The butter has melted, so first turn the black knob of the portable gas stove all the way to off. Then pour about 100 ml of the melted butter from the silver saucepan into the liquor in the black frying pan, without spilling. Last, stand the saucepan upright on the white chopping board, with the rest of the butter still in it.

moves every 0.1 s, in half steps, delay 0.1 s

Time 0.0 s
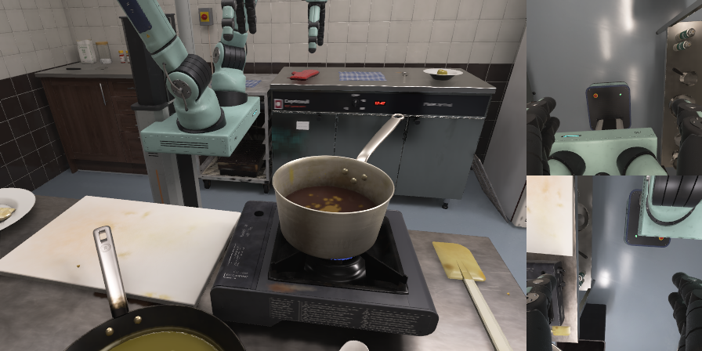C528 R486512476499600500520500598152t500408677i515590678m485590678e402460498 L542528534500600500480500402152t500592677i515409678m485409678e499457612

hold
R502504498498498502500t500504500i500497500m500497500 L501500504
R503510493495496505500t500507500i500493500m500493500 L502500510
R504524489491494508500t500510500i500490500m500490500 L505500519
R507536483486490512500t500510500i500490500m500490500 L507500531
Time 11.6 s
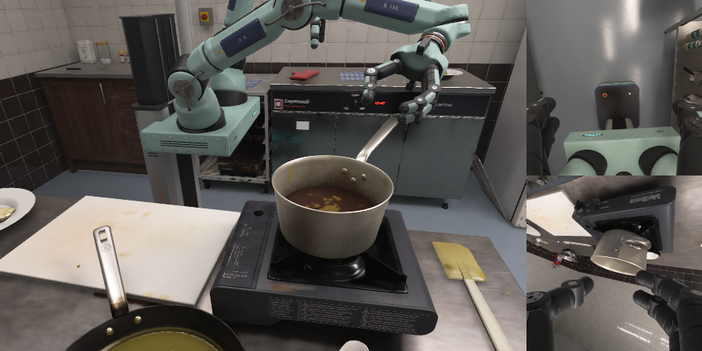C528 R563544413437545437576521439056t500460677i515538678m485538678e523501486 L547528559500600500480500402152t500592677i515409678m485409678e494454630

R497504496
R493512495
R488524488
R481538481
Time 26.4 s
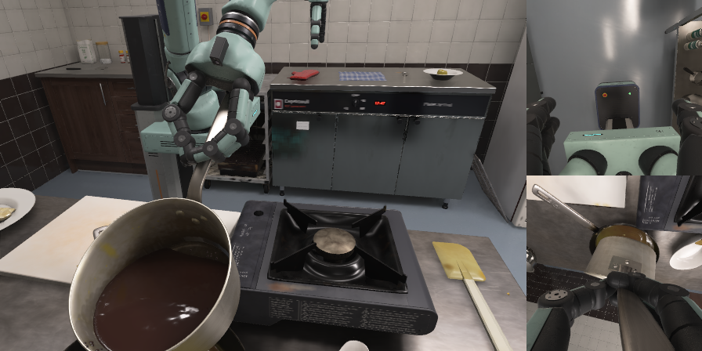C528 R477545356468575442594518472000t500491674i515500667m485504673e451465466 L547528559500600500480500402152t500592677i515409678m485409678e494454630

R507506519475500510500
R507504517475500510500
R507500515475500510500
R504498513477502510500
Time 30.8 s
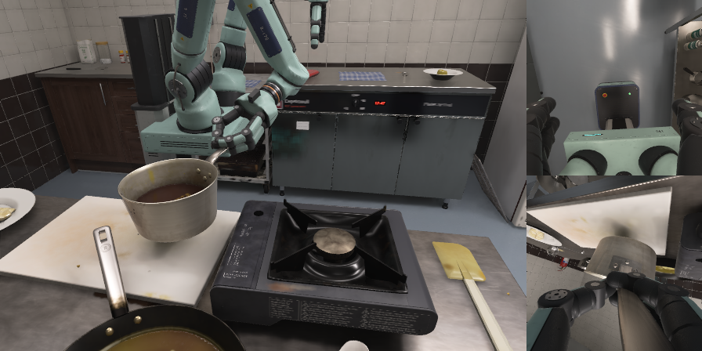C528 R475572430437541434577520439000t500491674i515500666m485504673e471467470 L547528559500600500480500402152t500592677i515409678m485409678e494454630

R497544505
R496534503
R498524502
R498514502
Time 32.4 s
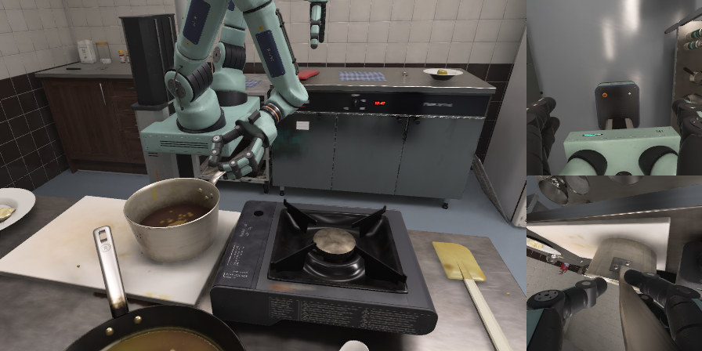C528 R475584431437542435577521439025t500477677i515527679m485521678e481475465 L547528559500600500480500402152t500592677i515409678m485409678e494454630

R500502500500500500500t500489500i500505498m500512500
Rt500489500i500503498m500512500
R502500500500500500500t500489500i500507499m500511500
Rt500491500i500508500m500509500
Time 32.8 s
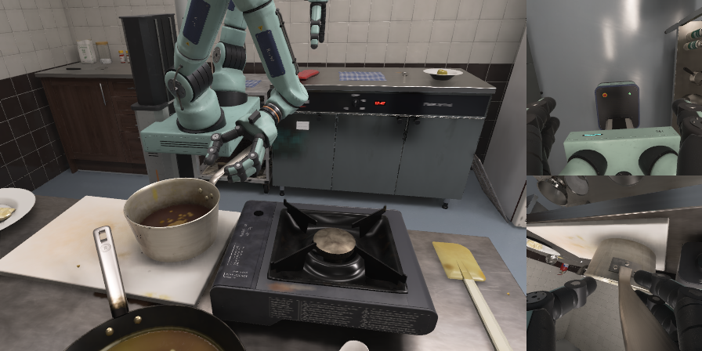C528 R475585431437543435577521439052t500462677i515537678m485536678e481475465 L547528559500600500480500402152t500592677i515409678m485409678e494454630

R500500498500500500500
Ri500503500
R500500500500500500500
R502500500
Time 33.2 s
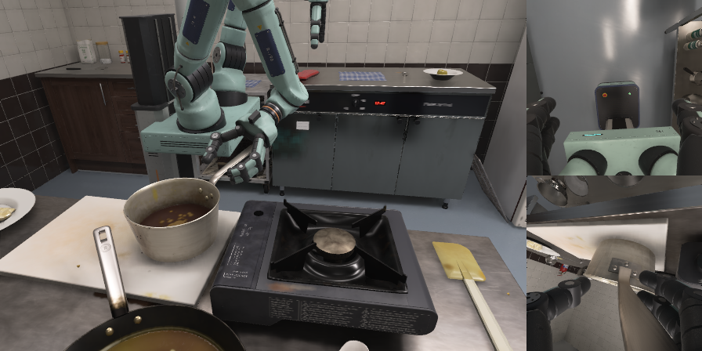C528 R475585430437544436577521439065t500456677i515543678m485543678e480474465 L547528559500600500480500402152t500592677i515409678m485409678e494454630

R502500500502500500500
hold
hold
R502500500500500498500
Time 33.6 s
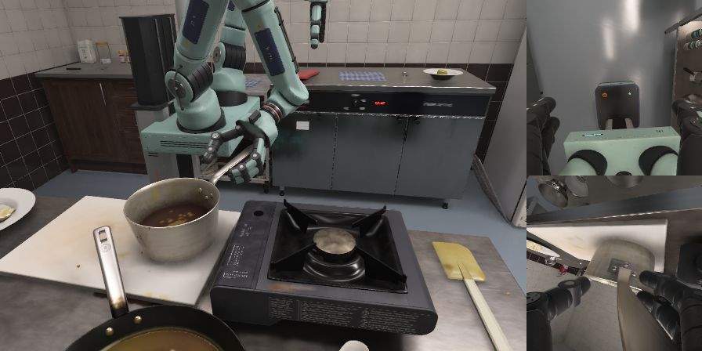C528 R475585430437544436577521440065t500456677i515544678m485543678e480474465 L547528559500600500480500402152t500592677i515409678m485409678e494454630

R505498503502500498500
R510494509
R516490514
R521484517
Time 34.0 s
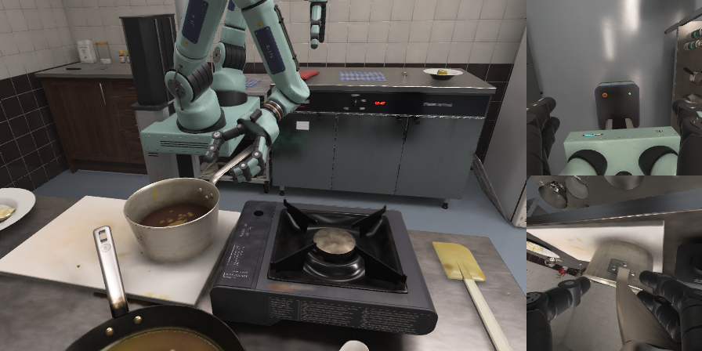C528 R477584432438546436577521440065t500456677i515544678m485543678e479473465 L547528559500600500480500402152t500592677i515409678m485409678e494454630

R524474520
R527454526
R530438534
R532426535
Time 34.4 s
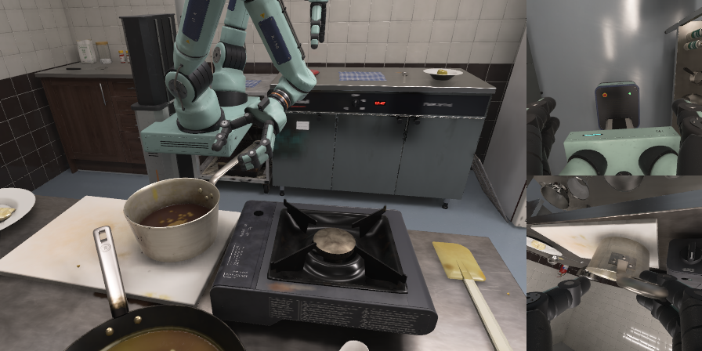C528 R482576436438546436577521440065t500455677i515544678m485543678e478471469 L547528559500600500480500402152t500592677i515409678m485409678e494454630

R530424536
R523440527
R515462518
R508482509
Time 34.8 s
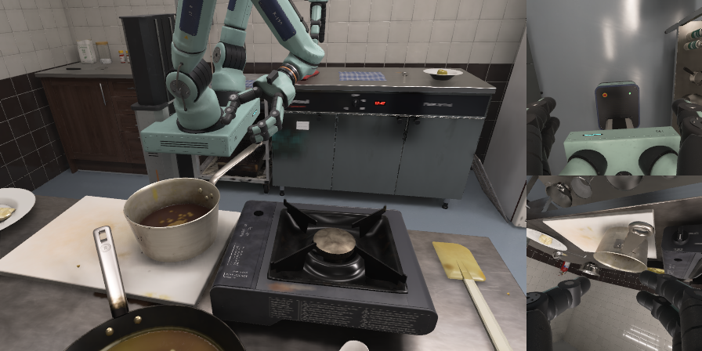C528 R487563443438546436577521440065t500455677i515544678m485543678e472464476 L547528559500600500480500402152t500592677i515409678m485409678e494454630

hold
hold
hold
hold
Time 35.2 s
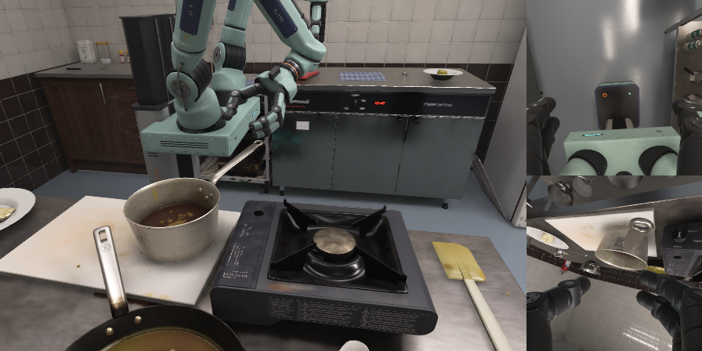C528 R488561444438546436577521440065t500455677i515544678m485543678e472464477 L547528559500600500480500402152t500592677i515409678m485409678e494454630

hold
R502502498
hold
R500502500
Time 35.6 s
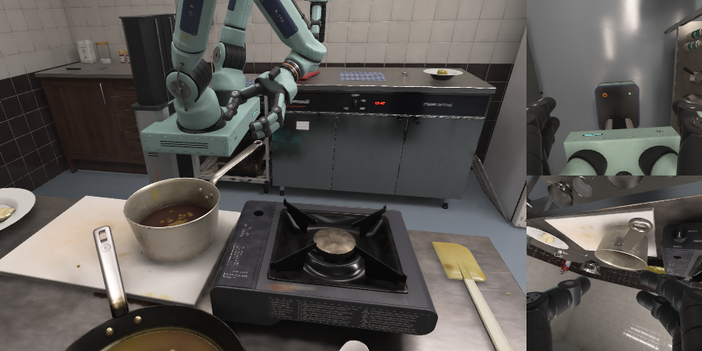C528 R488562444438546436577521440065t500455677i515544678m485543678e472464477 L547528559500600500480500402152t500592677i515409678m485409678e494454630

hold
hold
hold
hold
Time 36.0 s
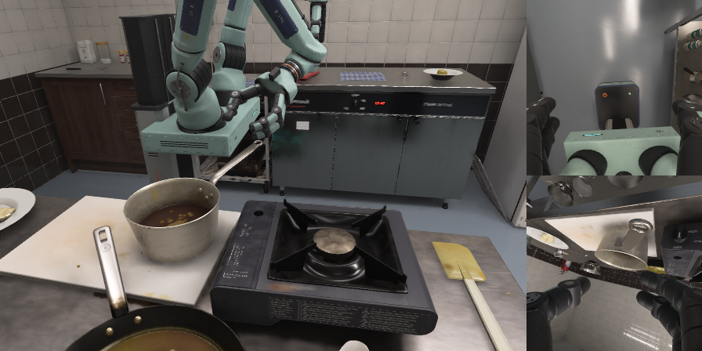C528 R488562444438546436577521440065t500455677i515544678m485543678e473464476 L547528559500600500480500402152t500592677i515409678m485409678e494454630

hold
hold
hold
hold
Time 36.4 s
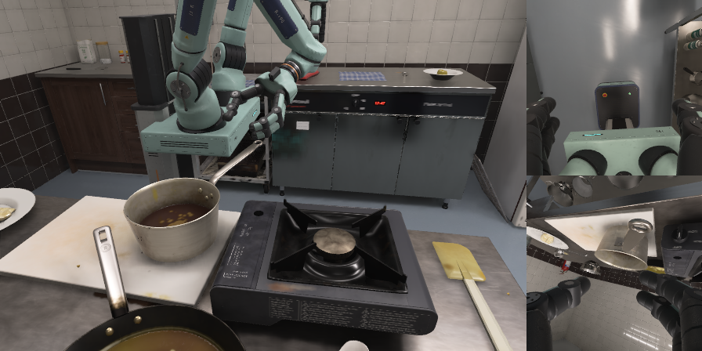C528 R488562444438546436577521440065t500455677i515544678m485543678e473464476 L547528559500600500480500402152t500592677i515409678m485409678e494454630

hold
hold
hold
hold
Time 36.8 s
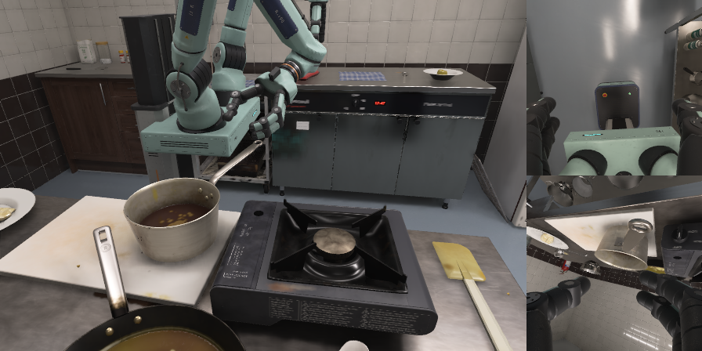C528 R488562444438546436577521440065t500455677i515544678m485543678e473464476 L547528559500600500480500402152t500592677i515409678m485409678e494454630

hold
hold
hold
hold
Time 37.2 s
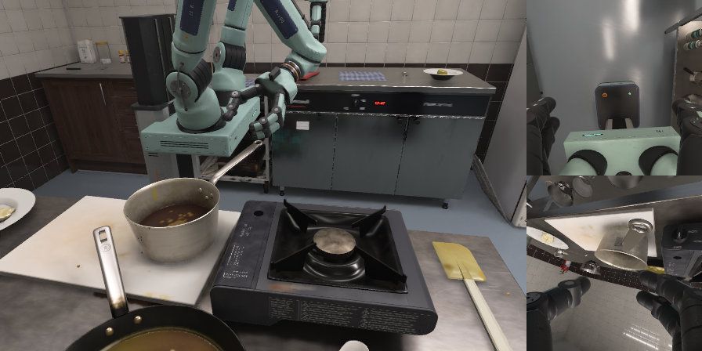C528 R488562444438546436577521440065t500455677i515544678m485543678e473464476 L547528559500600500480500402152t500592677i515409678m485409678e494454630

done
